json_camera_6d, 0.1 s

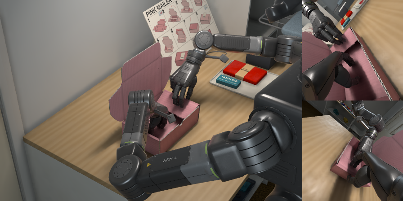R 118 0 1642, -8 85 52, -60 37 -71, 34, tips 15 25 124, 24 74 125, 6 74 125, -10 40 61, -22 40 55. L 17 101 1594, -12 75 66, -54 51 -67, 44, tips 17 -18 124, 23 -77 125, 7 -77 125, -10 -40 66, -21 -39 60. Base. Camera 1044, 0 -81 -59
{"right": {"position": [0.118, 0.000, 1.642], "rotation": [0.798, 0.364, -0.480, -0.598, 0.375, -0.709], "gripper": 0.034, "thumb": [0.015, 0.025, 0.124], "index": [0.024, 0.074, 0.125], "middle": [0.006, 0.074, 0.125], "ring": [-0.010, 0.040, 0.061], "little": [-0.022, 0.040, 0.055]}, "left": {"position": [0.017, 0.101, 1.594], "rotation": [0.834, 0.432, -0.344, -0.540, 0.506, -0.672], "gripper": 0.044, "thumb": [0.017, -0.018, 0.124], "index": [0.023, -0.077, 0.125], "middle": [0.007, -0.077, 0.125], "ring": [-0.010, -0.040, 0.066], "little": [-0.021, -0.039, 0.060]}, "base": [0.000, 0.000, 0.000]}

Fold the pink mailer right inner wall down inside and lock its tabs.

{"right": {"position": [0.117, -0.003, 1.640], "rotation": [0.797, 0.362, -0.483, -0.600, 0.383, -0.703], "gripper": 0.035, "thumb": [0.015, 0.024, 0.125], "index": [0.024, 0.073, 0.126], "middle": [0.006, 0.076, 0.126], "ring": [-0.010, 0.040, 0.065], "little": [-0.021, 0.038, 0.058]}, "left": {"position": [0.014, 0.116, 1.602], "rotation": [0.831, 0.434, -0.348, -0.543, 0.499, -0.675], "gripper": 0.050, "thumb": [0.011, -0.013, 0.124], "index": [0.024, -0.080, 0.126], "middle": [0.007, -0.077, 0.125], "ring": [-0.010, -0.040, 0.067], "little": [-0.021, -0.039, 0.060]}, "base": [0.000, 0.000, 0.000]}
